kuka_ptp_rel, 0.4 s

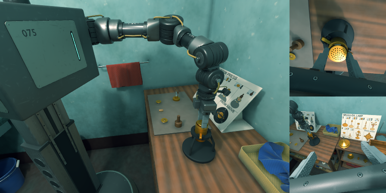R joints 38 100 -27 110 -34 33 -100, 488 -465 527, 62 63 -47, 74 -67 7, 110. L joints 89 14 -112 69 -69 7 -21, 605 174 185, 0 0 -100, 22 -97 0, 43. Torso joints 842. Base. Camera 533 -342 586, -30 83 -48, 95 30 -8

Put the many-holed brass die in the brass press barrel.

R: PTP_REL {A1 -0.05, A2 -0.05, A3 0.10, A4 -0.03, A5 -0.08, A6 -0.01, A7 -0.02}
L: PTP_REL {A1 -0.06, A2 -0.11, A3 -0.03, A4 -0.25, A5 0.04, A6 0.07, A7 -0.11}
L: GRIP(54.0)
